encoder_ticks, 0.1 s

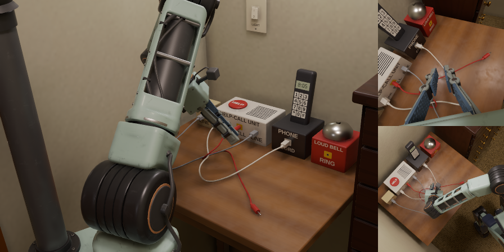R joints -36 44 35 95 114 -72 132, 429 383 120, 52 -29 -80, -50 -87 0, 19. Torso joints 328. Camera -122 -553 707, 37 81 -46, 89 -45 -7
1634,2552,2451,3126,3341,1234,3545,19,328

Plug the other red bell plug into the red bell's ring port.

1627,2565,2437,3099,3393,1183,3602,19,328
